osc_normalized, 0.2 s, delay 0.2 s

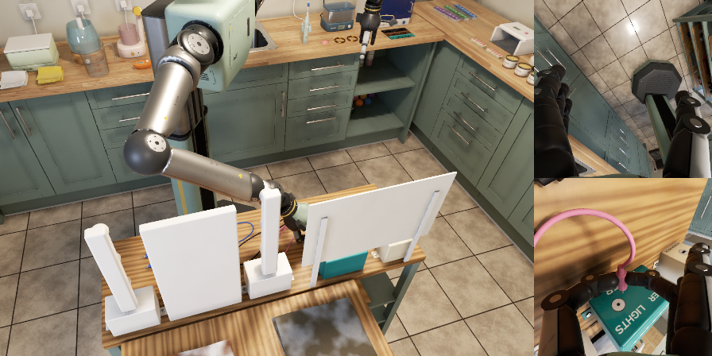R 513 -364 41, 64 20 -74, 60 48 64, 5, tips 0 -13 128, 23 84 143, 0 9 130, -23 78 145. L 501 417 276, 0 0 -100, 0 -100 0, 126, tips 0 76 145, 23 -74 147, 0 -74 147, -23 -74 147. Base. Camera 572 -1123 994, -21 69 -70, 95 30 1

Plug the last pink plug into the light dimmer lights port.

[-0.004, -0.011, -0.004, 0.010, -0.020, -0.018, 1.00, 0.000, -0.015, 0.015, 0.000, 0.000, 0.000, 0.000, 0.022, 0.021, 0.000, -0.010, 0.004, 0.000, 0.000, 0.000, 0.000, 0.000, 0.000, -1.00, 0.000, 0.000, 0.000, 0.000, 0.000, 0.000, 0.000, 0.000, 0.000, 0.000, 0.000, 0.000, 0.000, 0.000, 0.000]
